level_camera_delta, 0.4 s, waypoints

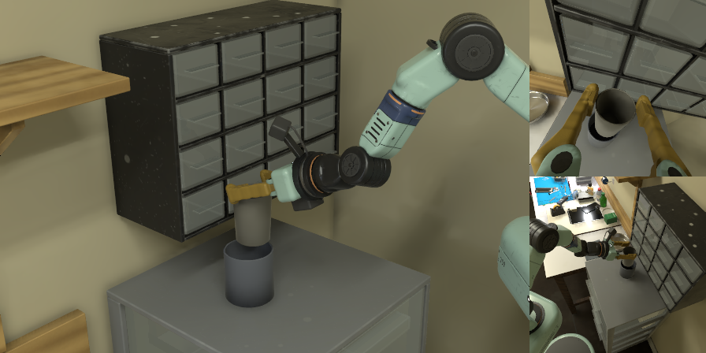R -26 455 1067, -68 38 63, 68 0 73, 60. Camera 1531, -1 38 92, 100 2 0

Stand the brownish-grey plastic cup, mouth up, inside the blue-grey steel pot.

R495539500500500500493
